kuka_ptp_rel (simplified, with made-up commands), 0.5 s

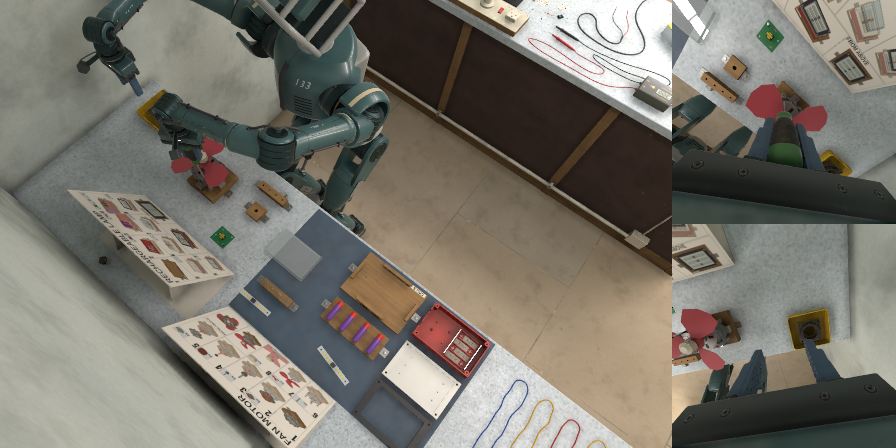R joints 123 56 -107 91 -72 100 24, 469 -325 290, 0 1 -100, 17 -98 -1, 56. L joints 118 4 -106 78 120 -84 108, 453 -40 250, 0 0 -100, 64 -77 0, 29. Torso joints 367. Base. Camera 599 780 1422, -25 -31 -92, -77 64 0

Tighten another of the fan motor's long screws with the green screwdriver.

R: PTP_REL {A1 -0.02, A2 -0.09, A3 0.00, A4 -0.11, A5 0.02, A6 0.02, A7 -0.02}
L: PTP_REL {A1 -1.38, A2 0.17, A3 1.04, A4 0.08, A5 -1.53, A6 -0.56, A7 -8.15}
L: GRIP(1.0)
